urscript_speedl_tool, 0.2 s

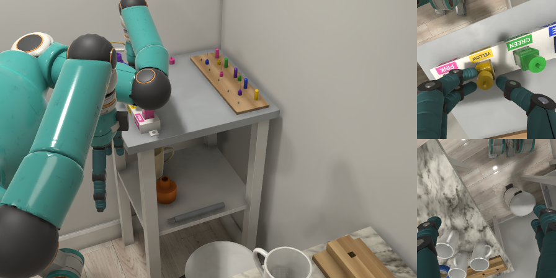R -170 606 691, 0 100 0, 0 0 100, 126, tips 0 -75 146, 12 74 147, -12 74 147. L -184 758 1247, 0 100 0, -3 0 100, 26, tips 0 22 145, 12 -21 146, -12 -21 147. Base. Camera 847, 1 60 80, 100 -2 0

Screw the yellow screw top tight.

speedl(in_tool([0.000, 0.000, 0.000, 0.00, 0.00, 0.00]), a=5) # right
rq_move(0) # right
set_thumb([0.000, 0.000, 0.000]) # right
set_index([0.000, 0.000, 0.000]) # right
set_middle([0.000, 0.000, 0.000]) # right
speedl(in_tool([0.002, -0.001, 0.000, 0.00, 0.00, 0.00]), a=5) # left
rq_move(210) # left
set_thumb([0.000, -0.021, 0.000]) # left
set_index([0.000, 0.016, 0.000]) # left
set_middle([0.000, 0.021, 0.000]) # left
set_base([0.000, 0.000, 0.00])
